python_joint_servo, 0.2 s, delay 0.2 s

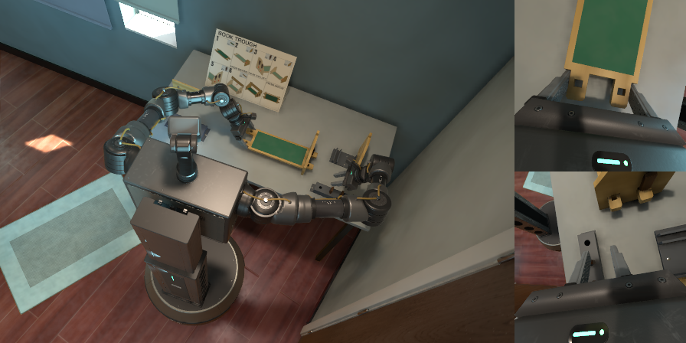R joints 94 74 -111 79 -67 40 11, 442 -517 93, 3 59 -81, 100 -6 0, 36. L joints 69 7 -79 73 -63 -6 56, 543 -79 30, -1 -53 -85, -100 3 0, 97. Torso joints 721. Base. Camera -431 -277 1569, 47 6 -88, 32 -94 10
right.servo_j([1.633, 1.295, -1.935, 1.374, -1.163, 0.695, 0.186])
right.gripper.move(0.036)
left.servo_j([1.201, 0.116, -1.380, 1.278, -1.096, -0.106, 0.977])
left.gripper.move(0.097)
torso.move(0.721)
base.move(0.000, 0.000, 0.000)

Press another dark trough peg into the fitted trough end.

right.servo_j([1.655, 1.365, -1.957, 1.350, -1.241, 0.707, 0.069])
left.servo_j([1.200, 0.119, -1.378, 1.282, -1.094, -0.107, 0.978])
left.gripper.move(0.087)
